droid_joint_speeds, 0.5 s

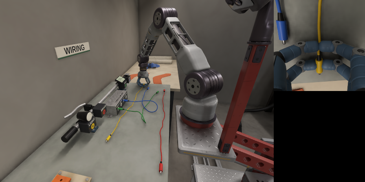R joints 51 42 99 1 40 -46, 657 -445 -1, 0 1 -100, 100 -9 0, 0, tips 19 -6 129, 18 6 130, -18 10 128, -18 -11 128. Torso joints 387. Base. Camera 452 629 469, 22 -88 -42, -97 -22 -3

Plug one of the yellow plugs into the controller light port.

[-0.01, -0.21, 0.00, 0.01, 0.20, -0.58, 1.00, 0.000, 0.000, 0.000, 0.000, 0.000, 0.003, 0.000, 0.000, 0.000, 0.000, 0.000, 0.000, 0.000, 0.000, 0.000, 0.000]
